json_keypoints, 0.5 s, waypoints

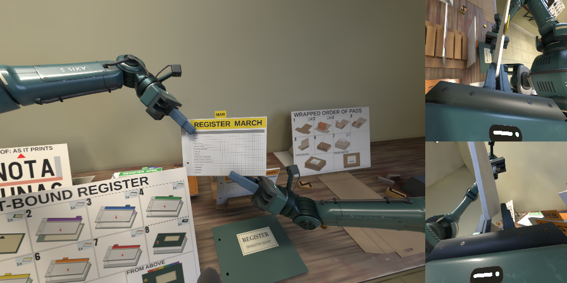R 384 -62 224, 28 88 39, 90 -10 -42, 22. L 446 48 327, -36 -71 -60, -90 11 42, 5. Base. Camera 119 -2 495, 84 -2 -54, -2 -100 0
{"right": {"points": [349.9, -166.7, 177.2, 365.3, -59.5, 232.9, 402.8, -63.9, 215.4]}, "left": {"points": [489.8, 134.0, 398.3, 434.9, 49.6, 331.8, 457.2, 47.0, 321.3]}, "base": [0.0, 0.0, 0.000]}

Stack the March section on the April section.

{"right": {"points": [354.0, -161.4, 184.5, 379.3, -55.3, 235.6, 397.3, -57.4, 227.2]}, "left": {"points": [489.9, 134.3, 398.3, 437.1, 49.4, 331.2, 455.1, 47.2, 322.7]}, "base": [0.1, 0.1, 0.000]}
